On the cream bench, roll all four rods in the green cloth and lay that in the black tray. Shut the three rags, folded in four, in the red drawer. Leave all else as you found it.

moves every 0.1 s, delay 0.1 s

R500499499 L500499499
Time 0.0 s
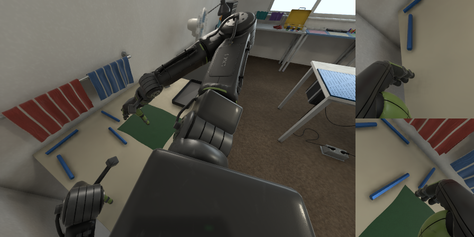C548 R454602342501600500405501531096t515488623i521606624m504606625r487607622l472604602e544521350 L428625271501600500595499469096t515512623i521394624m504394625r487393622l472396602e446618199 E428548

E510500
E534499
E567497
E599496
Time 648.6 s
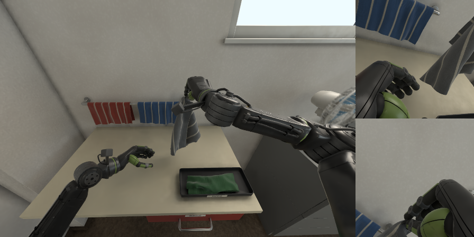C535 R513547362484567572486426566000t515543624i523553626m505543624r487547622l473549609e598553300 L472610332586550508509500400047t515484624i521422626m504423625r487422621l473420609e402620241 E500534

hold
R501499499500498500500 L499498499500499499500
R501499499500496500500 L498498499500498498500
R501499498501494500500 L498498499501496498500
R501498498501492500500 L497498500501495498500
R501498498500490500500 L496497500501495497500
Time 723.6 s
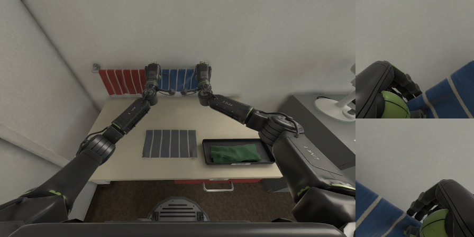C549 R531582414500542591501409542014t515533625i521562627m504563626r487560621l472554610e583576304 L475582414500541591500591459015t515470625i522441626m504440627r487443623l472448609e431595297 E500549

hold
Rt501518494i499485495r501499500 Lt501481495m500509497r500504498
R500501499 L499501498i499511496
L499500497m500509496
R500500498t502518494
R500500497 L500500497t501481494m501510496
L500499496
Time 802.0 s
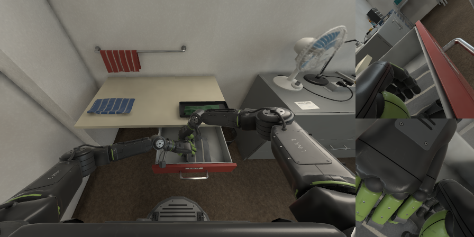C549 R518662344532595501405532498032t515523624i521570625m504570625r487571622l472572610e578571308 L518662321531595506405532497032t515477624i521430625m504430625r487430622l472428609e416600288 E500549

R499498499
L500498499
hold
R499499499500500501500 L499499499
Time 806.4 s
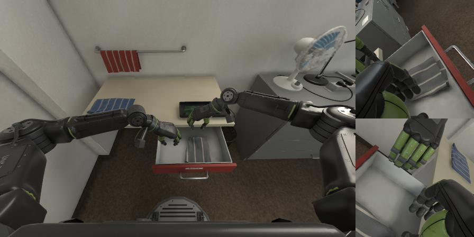C549 R528622343496600500400496501032t515523624i521570625m504570625r487571622l472572610e607558295 L494627320503600502400503495032t515477624i521430625m504430625r487430622l472428609e398571293 E500549

R507497502 L520523496501501500500
R507497501 L520523496501501500500
R507498501 L520522497
R507498501 L520523497
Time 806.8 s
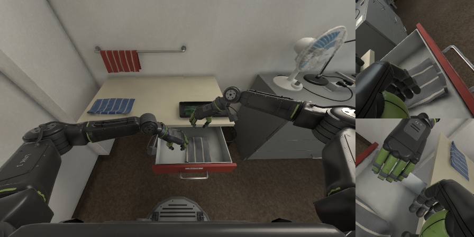C549 R531621344497600500400497502032t515523624i521570625m504570625r487571622l472572609e608558294 L502637319503600503400503497032t515477624i521430625m504430625r487430622l472428609e406577296 E500549

R507497502 L521522497
R507497502 L522521498
R507497501 L522521498
R507496501 L521521498
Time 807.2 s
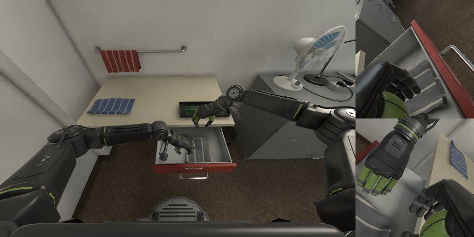C549 R534620345497600500400497502032t515523624i521570625m504570625r487571622l472572609e609558293 L512647318503600503400503497032t515477624i521430625m504430625r487430622l472428609e415584298 E500549

R507496501 L517523498e520512502
R506497501 L513526498e517511500
R506498500 L507525499
R505498500 L503522500
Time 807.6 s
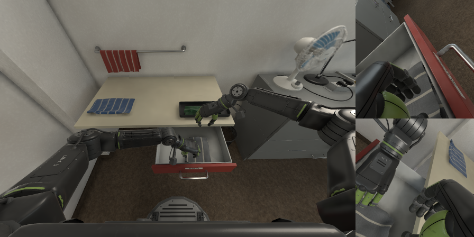C549 R537619346497600500400497502032t515523624i521570625m504570625r487571622l472572609e610558292 L520658318503600503400503497032t515477624i521430625m504430625r487429622l472428609e424590299 E500549

R503499499 L500517500
R502499499 L499511499
L500505499
L500501499
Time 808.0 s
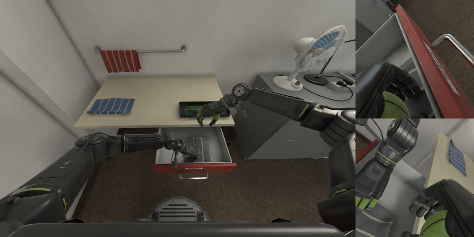C549 R539619346497600500400497501032t515523624i521570625m504570625r487571622l472572609e611558291 L521666318503600503400503497032t515477624i521430625m504430625r487429622l472428609e427594297 E500549

hold
hold
Lt500499500
hold
R498499499 L498499499i500499501
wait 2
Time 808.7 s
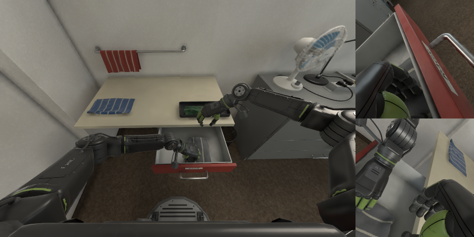C549 R539619346497600500400497502032t515523624i521570625m504570625r487571622l472572609e611558292 L521666318503600503400503497031t515476624i521430625m504430625r487429622l472428609e427594297 E500549

L499500500
hold
hold
L498500499t500501500
L497500499i500500499
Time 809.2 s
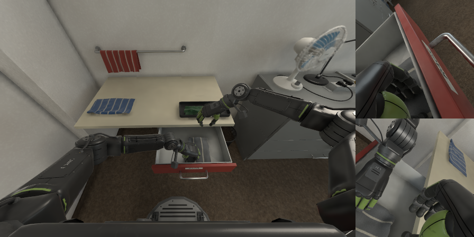C549 R539619346497600500400497501032t515523624i521570625m504570625r487571622l472572610e611558292 L521666318503600503400503497031t515476624i521430626m504430625r487429622l472428609e427594297 E500549

L495500498
L493500498
L492499498m500500501
L492499498i500501500
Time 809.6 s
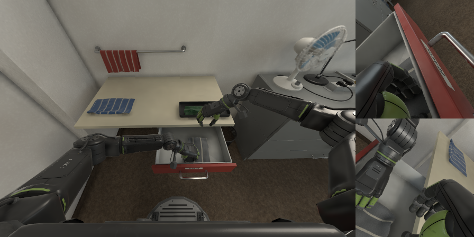C549 R539619346497600500400497502032t515523624i521570625m504570625r487571622l472572609e611558292 L519666318503600503400503497032t515476624i521430625m504430625r487429622l472428609e425594297 E500549

L492499498t499500500
L492500498
L492500498m501501500
L493499498t501500500
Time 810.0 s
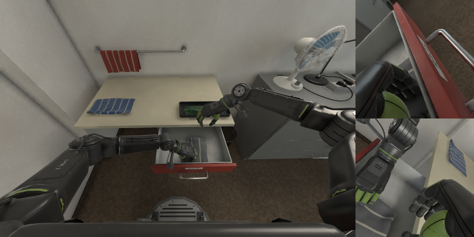C549 R539619346497600500400497501032t515523624i521570625m504570625r487571622l472572609e611558292 L516666317503600503400503497031t515476624i521430625m504430626r487429622l472428609e422593296 E500549

L495499498t501500500
L496500499
hold
Lm499500499
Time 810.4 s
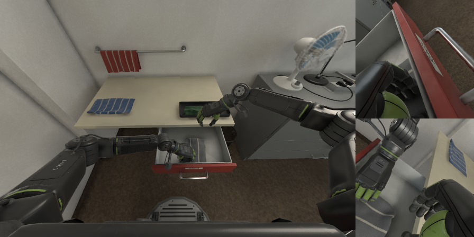C549 R539619346497600500400497501032t515523624i521570625m504570625r487571622l472572609e611558292 L514666317503600503400503497031t515476624i521430625m505430626r487429622l472428609e420593295 E500549

hold
hold
L499495499i500499501
L499490499
L499483500501500500500
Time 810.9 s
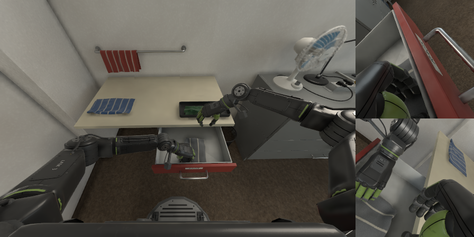C549 R539619346497600500400497502032t515523624i521570625m504570625r487571622l472572609e611558292 L513665317503600503400503497031t515476624i521430626m504430625r487429622l472428609e420593295 E500549

L498478500
L496474501
L494472501i500501499
L491471501
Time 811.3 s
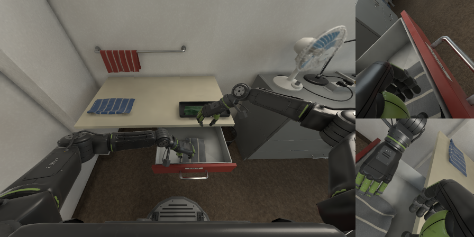C549 R539619346497600500400497501032t515523624i521570625m504570625r487571622l472572610e611558292 L512656318503600504400503497031t515476624i521429626m504430625r487429622l472428609e417589296 E500549

L487473501e487482504
L485474502
L484475502
L483475502
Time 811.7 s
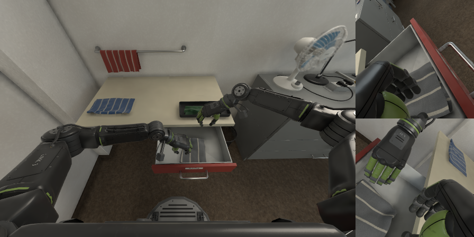C549 R539619346497600500400497501032t515523624i521570625m504570625r487571622l472572610e611558291 L507644319503600504400503497031t515476624i521431625m504430625r487429622l472428609e411582297 E500549

L482475501
L482476501
L483476502
L482476501499499500500
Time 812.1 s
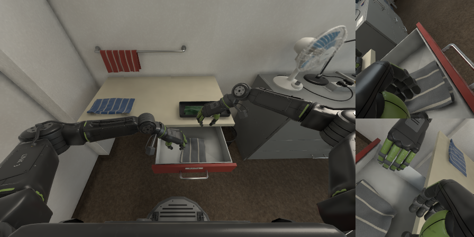C549 R539619346497600500400497501032t515523624i521570625m504570625r487571622l472572609e611558291 L499634320503600504400503497031t515476624i521430625m504430625r487429622l472428609e404575296 E500549

L481477502
L483480501499499500500
L485483501499499500500
L489487501
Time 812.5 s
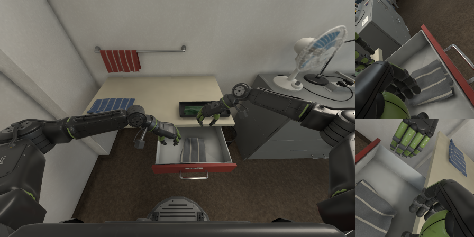C549 R539619346497600500400497502032t515523624i521570625m504570625r487571622l472572610e611558292 L492625321503600503400503495031t515476624i521430625m504430625r487429622l472428609e397570293 E500549

L492491500500499500500
L495495499
L498497499
hold
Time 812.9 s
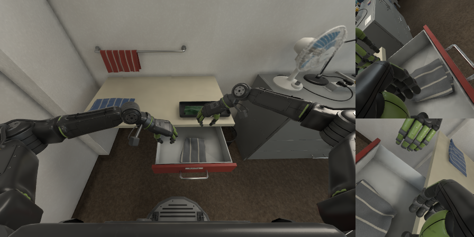C549 R539619346497600500400497502032t515523624i521570625m504570625r487571622l472572609e611558292 L489622321503600503400503494031t515476624i521430625m504430625r487429622l472428609e394568291 E500549

hold
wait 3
L501499499
hold
hold
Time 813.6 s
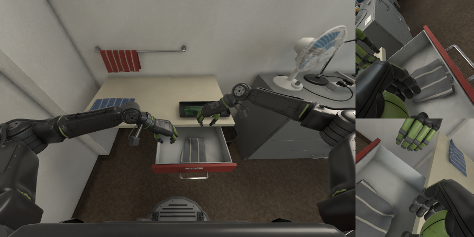C549 R539619346497600500400497501032t515523624i521570625m504570625r487571622l472572610e611558292 L489621321503600503400503494031t515476624i521430625m504430625r487429622l472428609e394568291 E500549

hold
R498502497t500492500i500508500m500508500r500508500l501508500
R496507494500501500500
R493513491500502500500
R492518489500502499500e499504500
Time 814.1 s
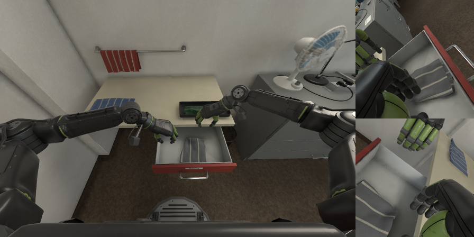C549 R538621345497600500400497503045t515517624i521577625m504577625r487578622l473579610e611559291 L489621321503600503400503494031t515476624i521430625m504430625r487429622l472428609e394568291 E500549

R491523488500503499500e498505501
R489526487500503500500e498509500
R490528487500502500500e497513500
R491528488500502500500e496512501
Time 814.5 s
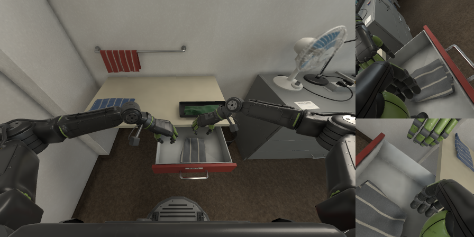C549 R534632340498600500400498506047t515516624i521578625m504578625r487579622l473580610e611562291 L489622321503600503400503494031t515476624i521430625m504430625r487429622l472428609e394568291 E500549

R492529489e496511501
R494529489500501500500
R494529490500501500500
R495530491501501500500
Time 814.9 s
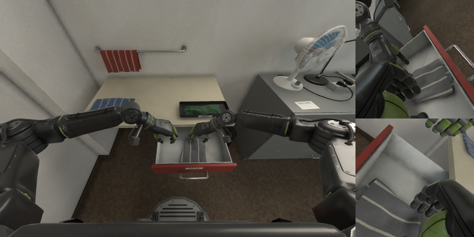C549 R531645335498600500400498509047t515516624i521578625m504578625r487579622l473580610e609567292 L489621321503600503400503494031t515476624i521430625m504430625r487429622l472428609e394568291 E500549

R496530493
R497530495
R498527497
R500524499
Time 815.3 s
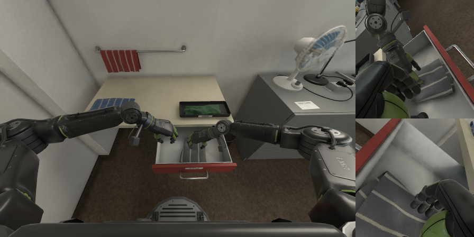C549 R529659333498600500400498509047t515516624i521578625m504578625r487579622l473580610e606575291 L489621321503600503400503494031t515476624i521430625m504430625r487429622l472428609e394568291 E500549

R500517500
R500511499e495506501
R500506499e497501501
hold
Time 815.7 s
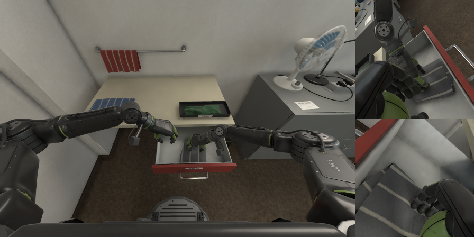C549 R529666333498600501400498509048t515515624i521578625m504578625r487579622l473580610e603580291 L489621321503600503400503494031t515476624i521430625m504430625r487429622l472428609e394568291 E500549

Rt500501500
hold
hold
R502502500
R504502501
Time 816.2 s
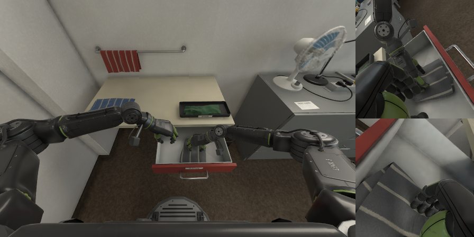C549 R530666333498600501400498509047t516516624i521578625m504578625r487579622l473580610e603579292 L489622321503600503400503494031t515476624i521430625m504430625r487429622l472428609e394568291 E500549

R506502503500499501500
R509502505500498501500t498499501
R512502507500498500500
R514502507500498500500
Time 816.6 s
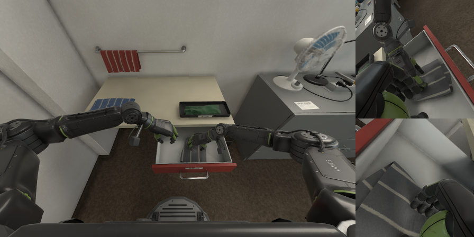C549 R532666335498600501400498508045t516518624i521578625m504578625r487579622l473580610e603580291 L489622321503600503400503494031t515476624i521430625m504430625r487429622l472428609e395568291 E500549

R515502505500497500500t498496500
R515503504500497501500
R516502503500498501500t498495500
R517502502500498500500t498495501
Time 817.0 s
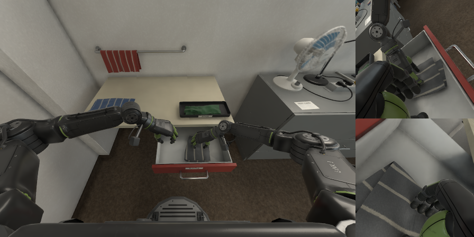C549 R537666338498600501400498504045t515518624i521578625m504578625r487579622l473580610e604581290 L489622321503600503400503494031t515476624i521430625m504430625r487429622l472428609e395568291 E500549

R517502502499498500500t499494501
R516502502499498500500
R515503501500498500500
R513503500500498500500
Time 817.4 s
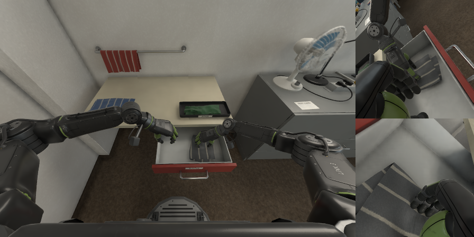C549 R543666340498600500400498502047t514516625i521578625m504578625r487579622l473580610e605581289 L489622321503600503400503494031t515476624i521430625m504430625r487429622l472428609e395568291 E500549

R510503499t501496500
R508503499
R506503499500499501500
Rt501496500
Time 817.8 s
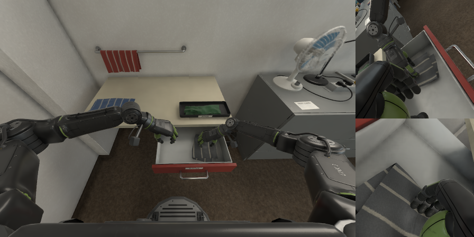C549 R547666341498600500400498500047t514516624i521578625m504578625r487579622l473580610e606582288 L489622321503600503400503494031t515476624i521430625m504430625r487429622l472428609e395568291 E500549

hold
Rt501496500
R502501498
R502497498t501497501
R502491497e504492502
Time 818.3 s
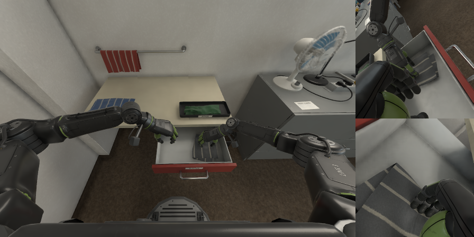C549 R548666341498600500400498499048t515515624i521578625m504578625r487579622l473580610e606582288 L489622321503600503400503494031t515476624i521430625m504430625r487429622l472428609e395568291 E500549

R501481498t501503500i500499500r500494500l500495500e507487501 L500499499
R500473498t500510499i500496500m500498500
R498468498500501500500t500514498i500494500m500497500
R496465499t499500500i500501500m500500501r500504500l500504500
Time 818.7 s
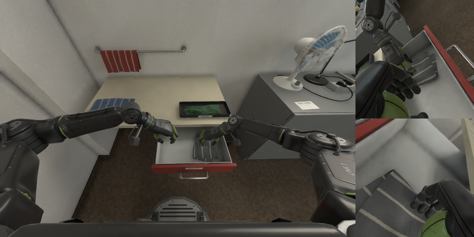C549 R548659340497600500400497499046t516516624i521577625m504578625r487574622l473576610e609577287 L489622321503600503400503494031t515476624i521430625m504430625r487429622l472428609e394568291 E500549

R493464500m500501500
R490465500499501501500t500493501
R488466500e502484504
R486466500e501483505
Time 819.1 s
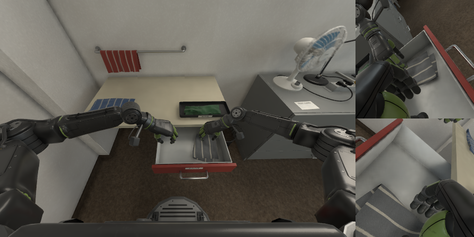C549 R545644340497600500400497501045t515517624i521577625m504577625r487578622l473580610e612570287 L489622321503600503400503494031t515476624i521430625m504430625r487429622l472428609e394568291 E500549

R484467500e499485506
R482469500e496486508
R479470501
R477472502
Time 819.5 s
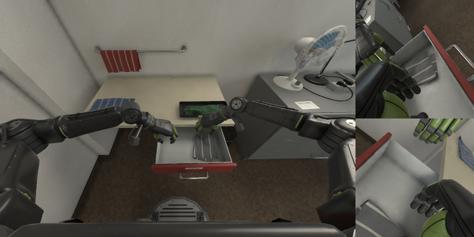C549 R539630341497600500400497501046t515516625i521578625m504578625r487578622l473580610e612563290 L489621321503600503400503494031t515476624i521430625m504430625r487429622l472428609e394568291 E500549

R479476502
R480480501
R485485501
R489490500
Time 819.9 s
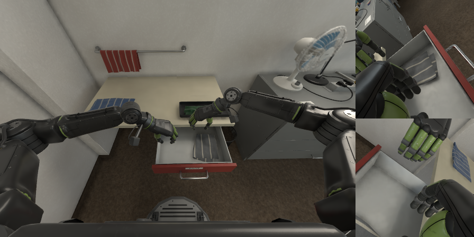C549 R530620342497600499400497501046t515516625i521578625m504578625r487578622l473580610e608559294 L489622321503600503400503494031t515476624i521430625m504430625r487429622l472428609e394568291 E500549

R494494500
hold
hold
hold
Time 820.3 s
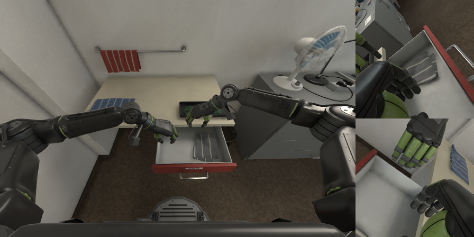C549 R526617342497600499400497501046t515516625i521578625m504578625r487578622l473580610e607558295 L489622321503600503400503494031t515476624i521430625m504430625r487429622l472428609e394568291 E500549

hold
hold
R501500499
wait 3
B501503500
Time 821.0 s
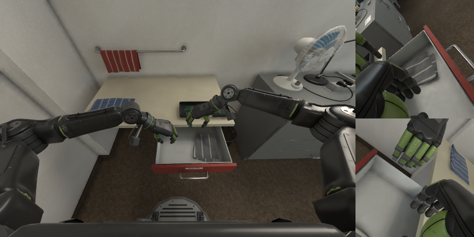C549 R527618342497600499400497501046t515516625i521578625m504578625r487578622l473580610e607558295 L489622321503600503400503494031t515476624i521430625m504430625r487429622l472428609e394568291 E500549

B502510500
B504521500
B507531500
B509541500
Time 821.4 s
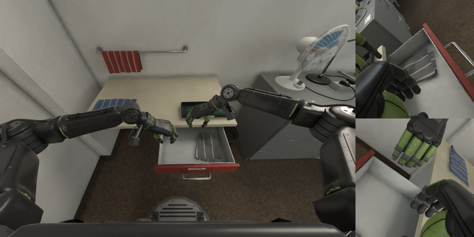C549 R526618342496600499400496501046t515516625i521578625m504578625r487578622l473580610e607558295 L488621321502600503400502494031t515476624i521430625m504430625r487429622l472428609e394568291 E500549

B511549500
B512555500
B513559501
B514562501
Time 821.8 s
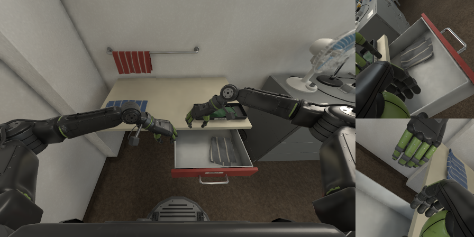C549 R526618342497600499400497501046t515516625i521578625m504578625r487578622l473580610e610558295 L489622321503600502400503494031t515476624i521430625m504430625r487429622l472428609e397568290 E500549

B514562500
B513560500
B512557500
B511551501
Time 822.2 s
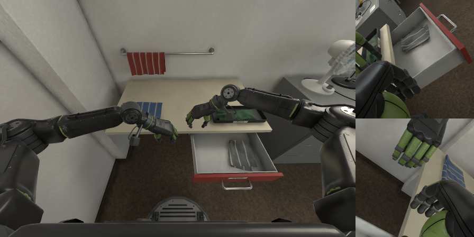C549 R527618342497600499400497501046t515516625i521578625m504578625r487578622l473580610e611558294 L489622321503600502400503494031t515476624i521430625m504430625r487429622l472428609e398568290 E500549

B510543501
L503499499500500500500 B508535500
B505525500
B503514500
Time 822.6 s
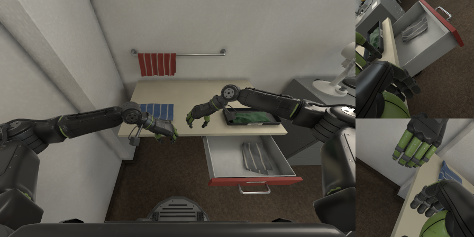C549 R527618342497600499400497501046t515516625i521578625m504578625r487578622l473580610e610558295 L490622321504600502400504494031t515476624i521430625m504430625r487429622l472428609e397568290 E500549

B503505500
B509501500
B520502500
B532505500
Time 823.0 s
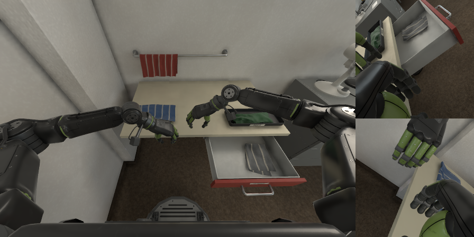C549 R527617343497600500400497501046t515516625i521578625m504578625r487578622l473580610e607558296 L489621322503600503400503494031t515476624i521430625m504430625r487429622l472428609e394568292 E500549

R497501504 B541507500
B547508501
R499500501500500500500 B550509501
B549509500
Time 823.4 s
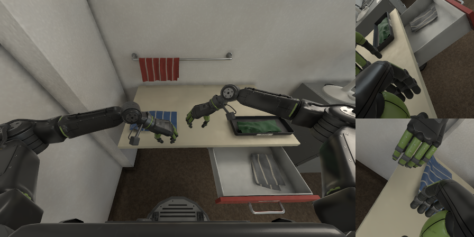C549 R527618342497600499400497501046t515516625i521578625m504578625r487578622l473580610e608558292 L489622321503600502400503494031t515476624i521430625m504430625r487429622l472428609e395568288 E500549

B545507500
B537506500
B528505500
B517503500
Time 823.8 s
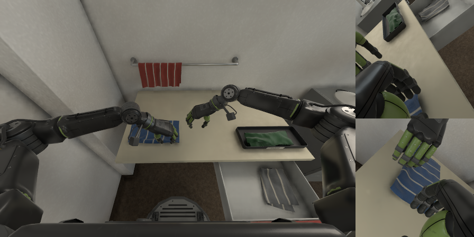C549 R527618341497600499400497501046t515516625i521578625m504578625r487578622l473580610e608558292 L489622320503600502400503494031t515476624i521430625m504430625r487429622l472428609e395568288 E500549

hold
hold
R496498495 L497497501t500503500i500497500m500497500r500497500l500497500 B500500500
R490498496 L492496508t500508500i500492500m500492500r500492500l500492500
